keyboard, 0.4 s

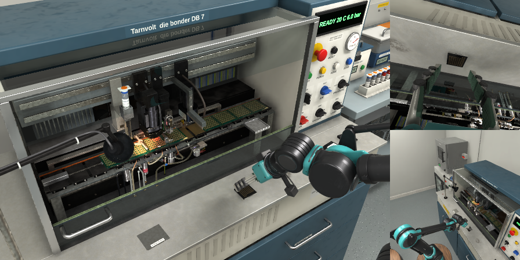R 158 748 802, -30 82 49, -85 0 -53, 68. Camera 802, 0 57 82, 100 1 0

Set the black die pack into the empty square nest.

> a4 f14 w7 q1
